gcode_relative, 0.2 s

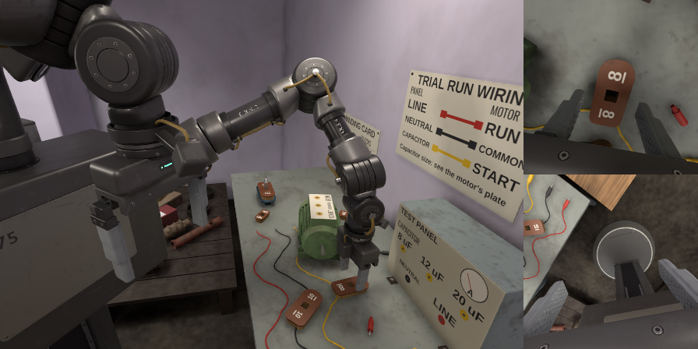R 312 47 1174, 0 0 -100, 0 -100 0, 110. L 466 456 850, 0 0 -100, 74 -67 0, 62. Camera 573 -139 1400, -48 77 -42, 85 53 -2

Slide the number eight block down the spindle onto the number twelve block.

T2 G91 G1 X0.4 Y-0.2 Z-16.6
